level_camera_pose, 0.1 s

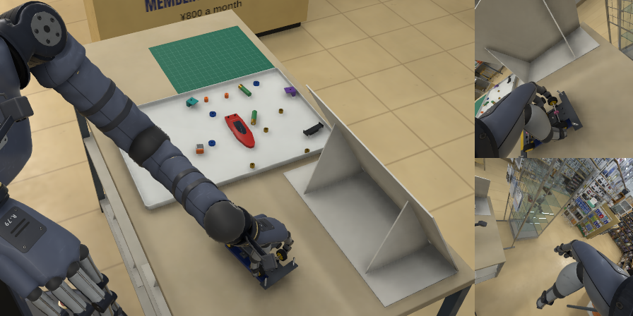R -190 542 341, 0 100 0, 91 0 -43, 96, tips 15 -12 123, 21 106 124, 4 106 125, -13 107 122, -28 104 102. L 70 963 679, 0 100 0, -78 0 -62, 44, tips 15 -7 125, 14 -87 125, 6 -45 63, -10 -43 56, -22 -42 51. Base. Camera 1010, 0 70 71, 100 0 0
R453635335500600500591500457096t500500500i500500500m500500500r500500500l500500500 L517741420500600500422500438044t500500500i500500500m500500500r500500500l500500500 B500500500

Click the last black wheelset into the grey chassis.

L517742420500600500422500438029t503458491i505542491r500501500
